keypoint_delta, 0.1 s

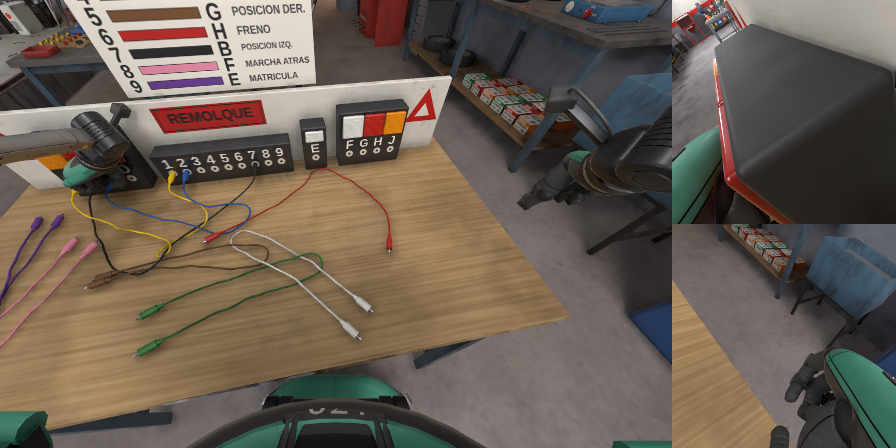R 345 310 303, -16 97 20, 77 -1 64, 13, tips 17 27 106, 17 67 107, 6 44 74, -9 40 66, -21 39 59. L -563 419 444, -15 97 18, 99 14 5, 0, tips 16 -35 106, 18 -56 108, 7 -45 63, -11 -44 55, -22 -42 51. Base. Head 0 46. Camera 452, 0 79 62, 100 0 0

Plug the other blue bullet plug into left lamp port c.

R499501503504500502497500496i500500500m500500500r500500500l500500500 L501500500496500500505501500t502489494i502511494m500500500r500500500l500500500 B500500500
